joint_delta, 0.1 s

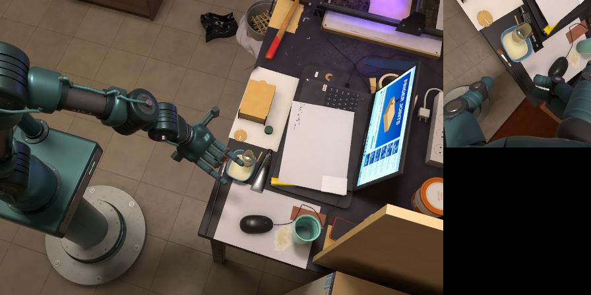R joints -24 19 119 0 15 53, 537 228 185, 41 18 -89, 81 -52 27, 58, tips 0 -46 143, 35 99 133, 12 30 131, -12 30 131, -35 99 133. Camera 703 -186 1296, -12 36 -92, 95 30 0

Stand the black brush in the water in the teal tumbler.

R528563485510506358482t500510488i500504496m500490499r500490499l500504496
